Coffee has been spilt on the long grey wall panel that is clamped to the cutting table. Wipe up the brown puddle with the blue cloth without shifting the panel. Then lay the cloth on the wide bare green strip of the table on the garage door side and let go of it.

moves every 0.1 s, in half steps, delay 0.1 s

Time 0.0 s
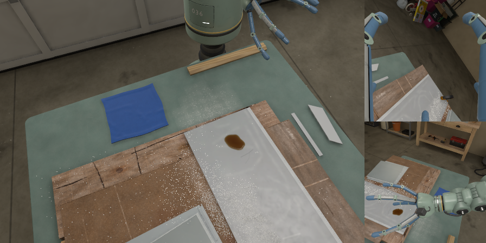C558 R570645416566529430425513435182t500400692i595469692m559581692r441581692l405469692e508575491

hold
R488508502500500504500t500506500i494502500m497495500r503495500l506502500
R469516502500500511500t500512500i489504500m493491500r507491500l511504500
R445528503498500519500t500511500i489503500m493491500r507491500l511503500
R423542502499502528500t500508500i490503500m494491500r506491500l510503500
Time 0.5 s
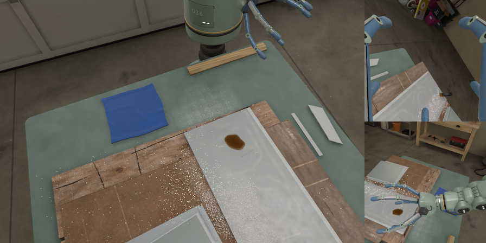C558 R565648416564532430425508435168t500410692i585472692m553573692r447573692l415472692e507575491

R412548504499502532500t500505500i490503500m494491500r506491500l510503500
R407550504501500533500t500505500i490503500m494491500r506491500l510503500
R405550503501498533500t500506500i490503500m494491500r506491500l510503500
R408550502501498533500t500508500i490503500m494491500r506491500l510503500
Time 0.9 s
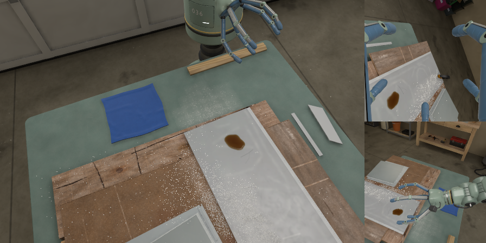C558 R544660417554547430426489434140t500420692i571477692m544560692r456560692l429477692e504575491

R408548502501498533500t500508500i490503500m494491500r506491500l510503500
R408548502501498533500t500509500i489503500m493491500r507491500l511503500
R408550502503498534500t500509500i489504500m493491500r507491500l511503500
R409550505503498534500t500509500i490503500m494492500r506492500l510503500
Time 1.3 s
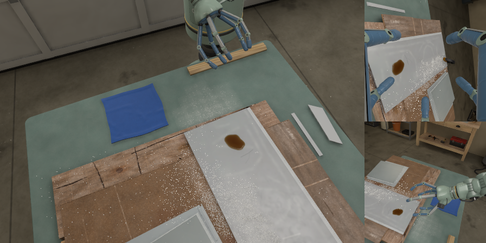C558 R523672417544559432432472432112t500432692i557482692m535548692r465548692l443481692e501577488

R407550504505496535500t500509500i496501500m497496500r503496500l504501500
R405550503506496533500t500510500i497501500m498498500r502498500l503501500
R406550501506496533500t500502500i499500500l501500500
R408550502506494533500t500508499i483505498m490486498r510486498l517505498
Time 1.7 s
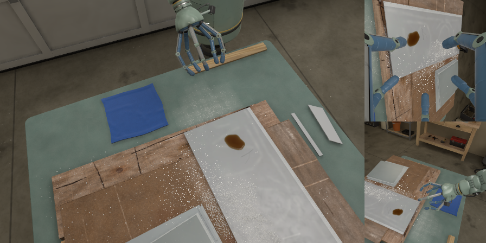C558 R503683418532570436443460428098t500442692i552483692m532544692r468544692l448483692e496581484

R409548500506494533500t500503500i499500500m500499500r500499500l501500500e487526479
R409550500507494534500t500505500i498501500m499499500r501499500l502501500
R410552503508494532500t500500501i508497500m505507500r495507500l492497500
R408552502508492532500t500500499i504499500l496499500
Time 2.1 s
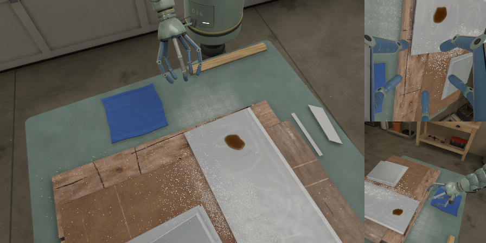C558 R486693419520578441456454423088t500447692i546485691m529540691r471540691l454485691e493586481

R410554501508492532500t500499500m502503500r498503500
R414558503511492531500
R413560500511492531500
R415562501511490531500
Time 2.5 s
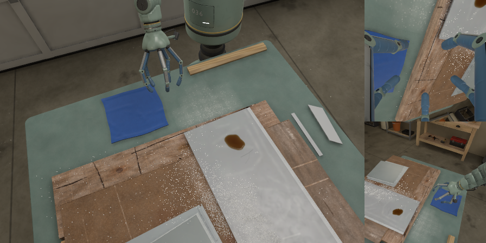C558 R464708420506586450475452416094t500446692i550484691m531543691r469543691l450484691e483596475

R419566501513490531500
R422570499513490531500
R427574497514490530500
R428578500514490528500
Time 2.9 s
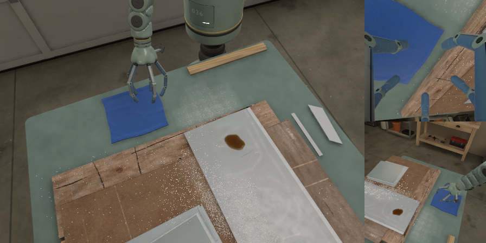C558 R446723421492591459492458409094t500446692i550484691m531543691r469543691l450484691e475608472

R437572495512492527500
R448566495510492524500
R460550492507494518500
R471538492505496513500
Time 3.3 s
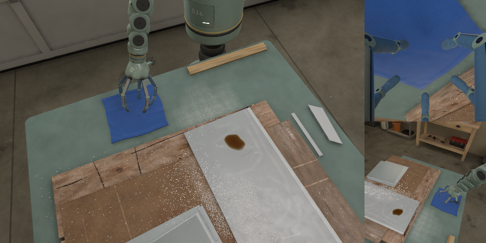C558 R435738422481592466504466406094t500446692i550484691m531543691r469543691l450484691e466619468

R483522493502498510500
hold
hold
R498500499
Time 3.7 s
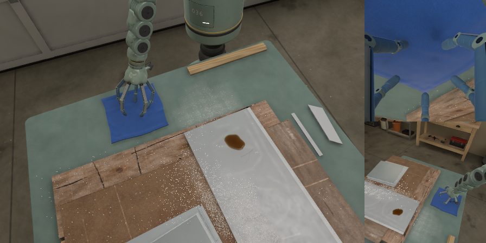C558 R432740421478592467507467406094t500446692i550484691m531543691r469543691l450484691e466622467

R498500499
hold
hold
hold
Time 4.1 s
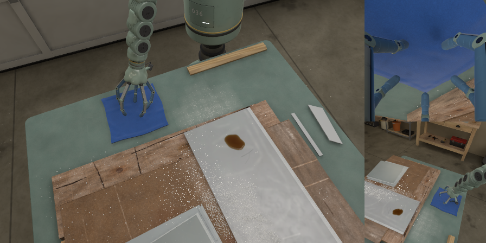C558 R432740421478592467507467406094t500446692i550484691m531543691r469543691l450484691e466622467

R500506500
R500510500
R500512500
R500510500
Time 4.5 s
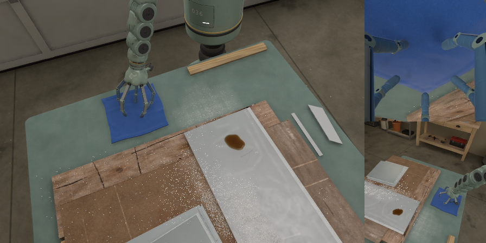C558 R432742421478592467507467406094t500446692i550484691m531543691r469543691l450484691e466623467

R500512500
R498512499
R500512500
R501512498
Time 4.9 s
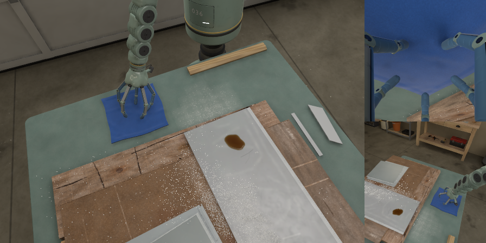C558 R432744421478592467507467406094t500446692i550484691m531543691r469543691l450484691e465625467

R501512498
R500512500
R500500500
Ri501500500
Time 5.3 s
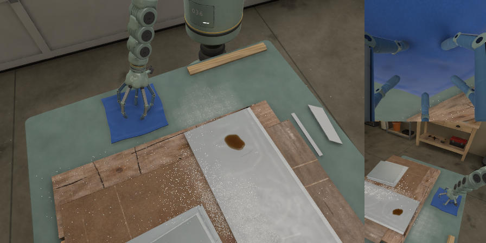C558 R432746421478592467507467406093t500448691i550484691m531543691r469543691l450484691e464627467

Rt500499500
R501502498
hold
hold
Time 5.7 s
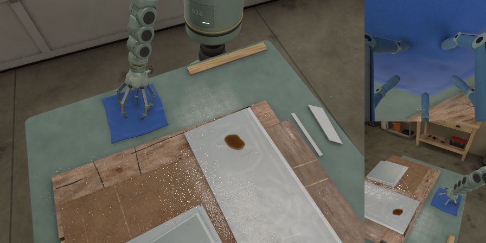C558 R432745421478592467507467406094t500447692i550484691m531543691r469543691l450484691e464626467

Rt500501500i499500500m499499500r501499500l502501500
R502504501t500505500i495502500m497496500r503496500l505502500
R503506499
R501506498t500505500i495502500m497496500r503496500l505502500
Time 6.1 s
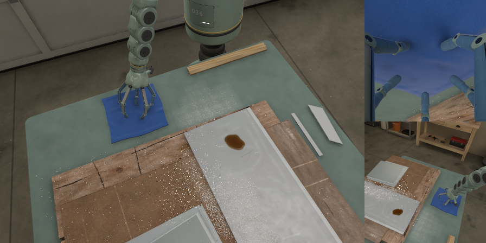C558 R432746421478592467507467406086t500451691i546485691m529540691r471540691l454485691e465627467

Rt500505500i495501500m497496500r503496500l505502500
R498506499t500505500i496501500m497496500r503496500l505502500
Rt500504500i496501500m497496500r503496500l505502500
R499506497t500505500i496501500m497496500r503496500l505502500
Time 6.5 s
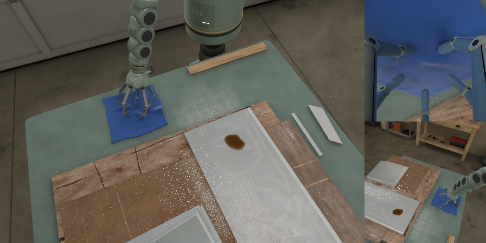C558 R432746421478592467507468406074t500458691i541487691m526535691r474535691l460487692e464627467

Rt500504500i496501500m497496500r503496500l505502500
R499506497t500504500i496501500m497496500r503496500l505502500
Rt500504501i496501501m497496500r503496500l505502500
R498506499t500504501i496501501m497496500r503496500l505502500
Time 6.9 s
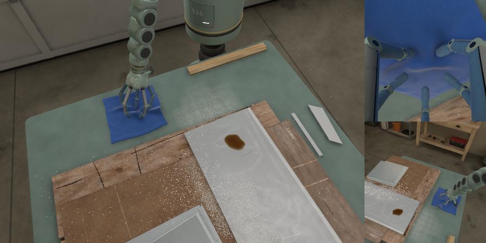C558 R432747421478592467507468406061t500464691i536488691m522530691r478530691l466489692e464628466

Rt500504500i496501500m497496500r503496500l505502500
R499506497t500505500i496501500m497496500r503496500l505502500
R499506497t500505500i496501500m497496500r503496500l505502500
Rt500504500i496501501m497496500r503496500l505502500
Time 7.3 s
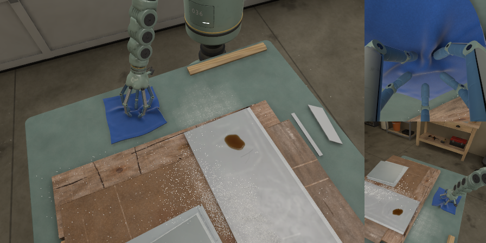C558 R432747421478592467507468406049t500470691i530490691m518525691r482525691l472491692e464628466

R499504497t500504500i497501501m497496500r503496500l505502500
R499506497t500504500i496501500m497496500r503496500l505502500
Rt500504500i496501500m497496500r503496500l505502500
R500504500t500503501i497501501m497496500r503496500l505502500
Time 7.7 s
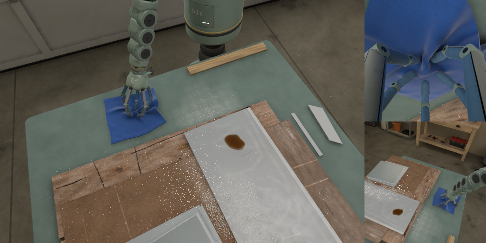C558 R432748421478592467507468406035t500477691i523492691m514520691r486520691l480493692e464629466

R501504498t500503501i497501501m497496500r503496500l505502500
R499506497t500504501i497501501m497496500r503496500l505502500
Rt500504500i496501500m497496500r503496500l505502500
Rt500504500i497501501m497496500r503496500l505502500
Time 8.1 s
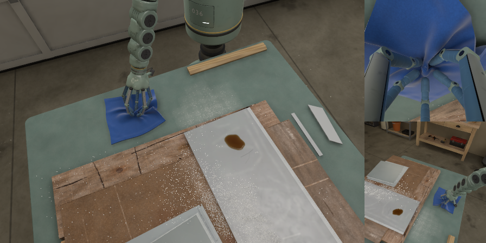C558 R432749421478592467507467406023t500484691i518494691m511515691r489515691l486495692e464629466

R499504497t500504500i497501501m497496500r503496500l505502500
Rt500504501i497501501m497496500r503496500l505502500
R501506498t500504501i496501501m497495500r503496500l506502500
Rt500505500i495502500m496495499r504495499l507502499
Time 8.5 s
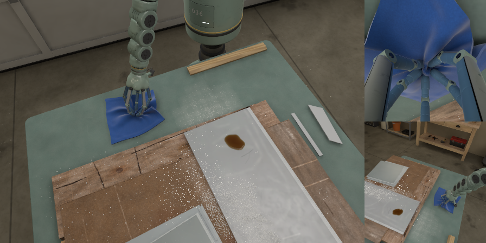C558 R432749421478592467507467406016t500487692i515495692m509512692r491512692l489497693e463629466

Rt500502499i494502500m496494499r504494499l508503499
R498506499t500501499i493502499m495494499r504494499l509503498
Ri498501499m495493499r505494499l504501498
Rt500505498i493502497m495493496r505493496l511503495
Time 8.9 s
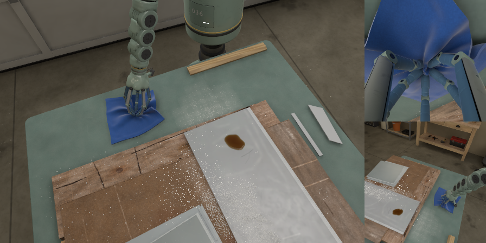C558 R432748421478592467507467406014t500487692i514496693m508510693r492511693l491497694e464629466

Rt500520491i473509487m483477485r517476486l530510484
Rt500533483i456514475m473463473r527463473l547515471
Rt500538479i450516467m469457466r531457466l553517463
Rm470459467
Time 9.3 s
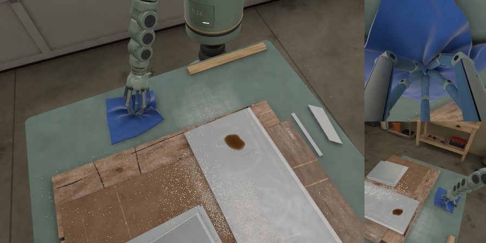C558 R432749421478592467507467406007t500490691i511497691m505507691r494508691l492498692e464629466

Ri452516468
hold
hold
R503480499502498501500
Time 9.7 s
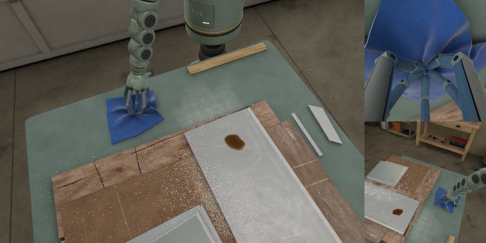C558 R432749421478592467507467406006t500490691i510497691m505506691r494508691l493498692e464629466

R508456497502494501500
R513426495500490500500
R519406495501490498500
R521392492503488499500
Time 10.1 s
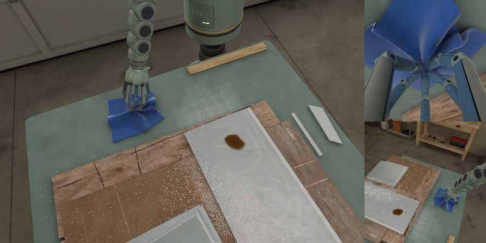C558 R434738420479592466511467406006t500490691i510497691m505506691r494508691l493498692e465621466

R518390493504486500500
R524394490503486499500
R535398484501488498500
R550408480503488499500
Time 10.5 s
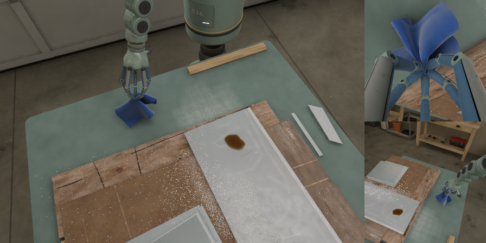C558 R440715418483592464520468407006t500490691i510497691m505506691r494509691l493498692e471602470

R561416474502486501500
R575432467502486501500
R584446462501488498500
R590464458501486498500
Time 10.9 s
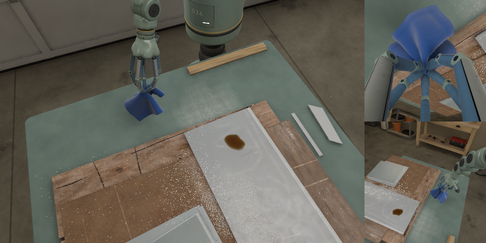C558 R454699412485592464528469409007t500490691i510497691m505506691r494509691l493498692e483589470

R594478457501486498500
R599490457501486498500
R599494457500486500500
R599496455498486499500
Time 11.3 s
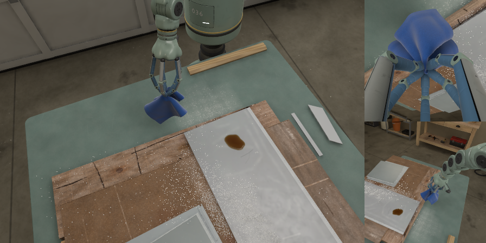C558 R475695403489592463536469412007t500490691i510497691m505506691r494509692l493498692e498586467

R599498455498486499500
R599500455498486499500
R599502457499486497500
R599508457499486497500
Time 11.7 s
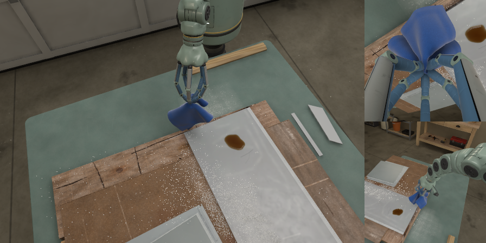C558 R499695393493592462545469416007t500490691i510497691m505507691r494509692l494498692e515589462

R597514456496486498500
R593530459496486498500
R589542459496486498500
R578562466499486497500
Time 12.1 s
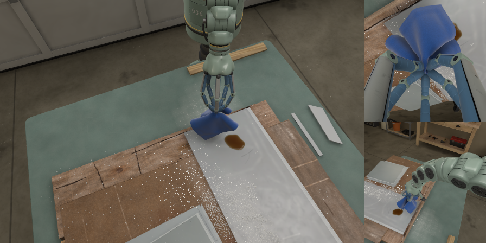C558 R517699385496592461552468421007t500490691i509497691m505507691r493509692l494498691e523595459

R567578470499486497500
R549592477496486498500
R538598481496486498500
R524594490496488498500
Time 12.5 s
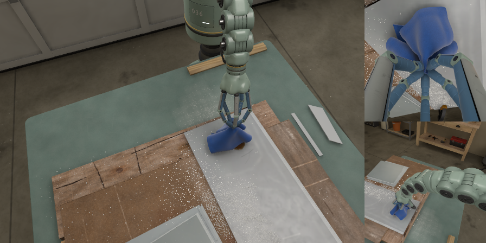C558 R530716380499592460559468426007t500490691i509497691m505507691r493509692l494498691e526609453

R512580492496490498500
R504560495496492498500
R500544500498494499500
R498522499
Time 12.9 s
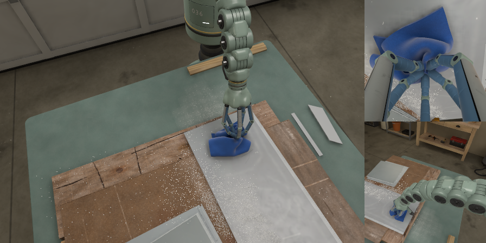C558 R533732378503591460563467430007t500490691i509497691m505507691r493509692l494498691e524625449

hold
hold
hold
hold
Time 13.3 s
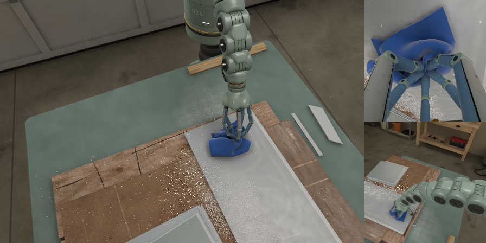C558 R533733378503591459564467430007t500490691i509497691m505507691r493509692l494498691e524625449

hold
R501504503498498499500
R503506508
R497506516497498501500
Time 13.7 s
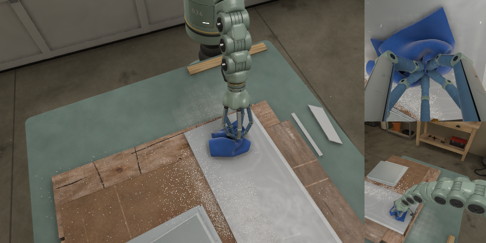C558 R533733378503591458564466431007t500490691i509497691m505507691r493509692l494498691e524625449

R487504521
R472504519
R464504509
R465506491
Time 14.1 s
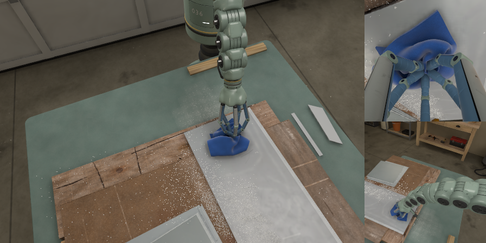C558 R530734382503590457564466432007t500490691i509497690m505507691r493509692l494498691e523624451

R473506471
R492504453
R516504442498498499500
R543506444
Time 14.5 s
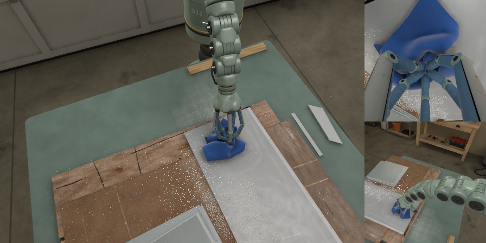C558 R527735373504591458565466432007t500490691i509497690m505507691r493509692l494498691e517629446

R565504460
R573506487497500501500
R569504512
R549504538
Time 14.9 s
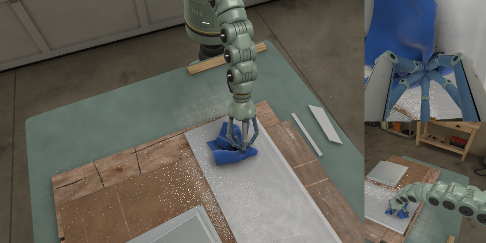C558 R539735369503590457565465432007t500490691i509497690m505507691r493509692l494498691e524634444

R525502558500500500500
R492508570504500500500
R463506571
R438506559
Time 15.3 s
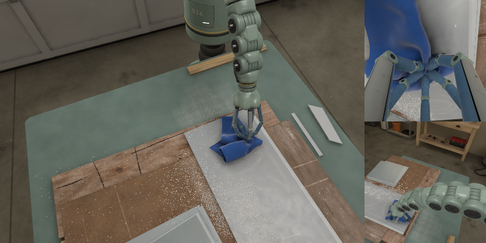C558 R541736382504590457564465432007t500490691i509497690m505507691r493509692l494498691e531625451

R421506543
R419508516
R429506489
R448506463
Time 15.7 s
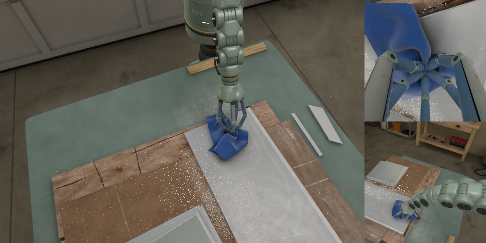C558 R526736386504590458565465432007t500490691i509497690m505507691r493509692l494498691e520625454

R472506443
R504508434
R532506431497500501500
R555506443496500500500
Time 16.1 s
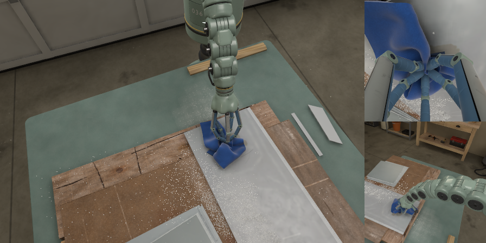C558 R526736374504591458564466432007t500490691i509497690m505507691r493509692l494498691e517630446

R572506459
R575508486497500501500
R571506513
R552506537
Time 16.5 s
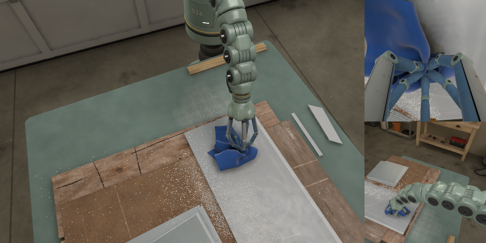C558 R538736369503590457565465432007t500490691i509497690m505507691r493509692l494498691e525634443

R525508558502500501500
R494508569
R465508572504500500500
R439508563
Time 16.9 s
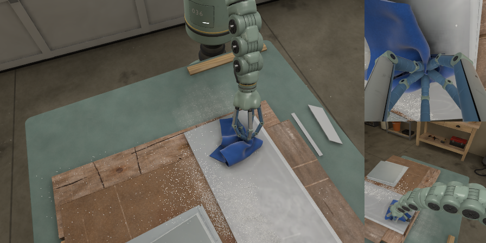C558 R542736380503590456565465432007t500490691i509497690m505507691r493509692l494498691e532627448

R419508542
R431510525
R461508514
hold
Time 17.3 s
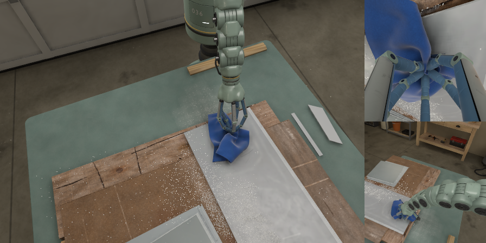C558 R529736388504590457564465432007t500490690i509497690m505507691r493509692l494498691e524624455

hold
R495508502
hold
hold
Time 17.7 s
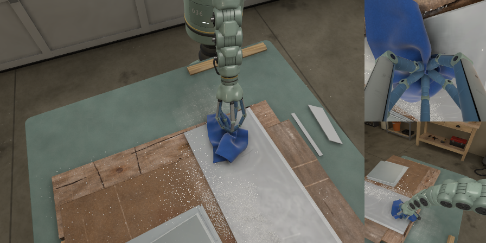C558 R529736388504590457564465432007t500491690i509497690m505507691r493509692l494498691e523624454

hold
hold
R494482504502502501500
R487460510502506501500
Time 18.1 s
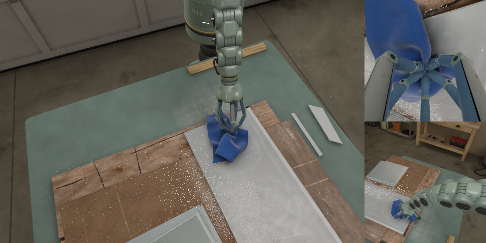C558 R529735388503591458564466431007t500490691i509497690m505507691r493509692l494498691e523623455

R480430511502510501500e518440525
R474410515502512501500e527422524
R468398519502514501500e528412527
R457402530504514502500
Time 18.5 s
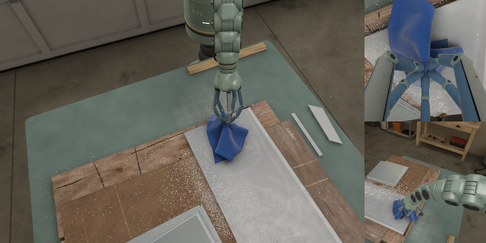C558 R524720391501591458559466427007t500490691i509497690m505507691r493509692l494498691e526613459

R448412536504516502500
R434430548504516500500
R424446552504516500500
R413466557504516502500
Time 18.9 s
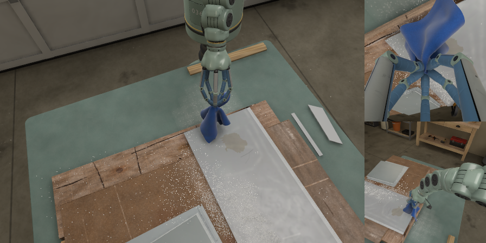C558 R512704398497591459551466421007t500491690i510497690m505507691r494509692l494498691e528597466

R408484559504516502500
R408498559504516502500
R407508560503516503500
R408514559503516503500e440492514
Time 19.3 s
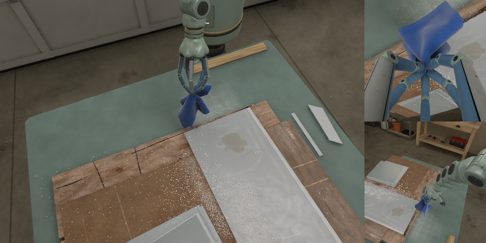C558 R493701410494592461543467416007t500491690i510497690m505507691r494509692l494498691e518589469

R404522557503518503500e432500512
R406526553502518501500e420508509
R406536547502516501500e412516508
R407546539501516503500e408528507
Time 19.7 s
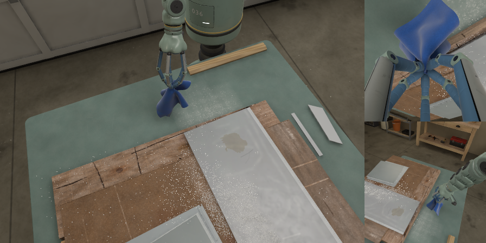C558 R473706421489592462533468411006t500491690i510497690m505507691r494509692l493498692e501588472

R413558526501516503500e405542503
R418566519501516503500e409556498
R421572508501516503500e418566493
R426580501501516503500
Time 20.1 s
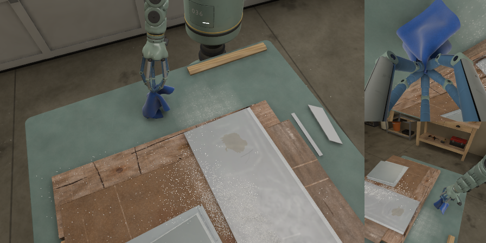C558 R455718426485592465524469408006t500491690i510497690m505507691r494509692l493498692e482596472

R429582487499516502500
R435584483498516504500
R444572478498514504500
R453558478497512503500
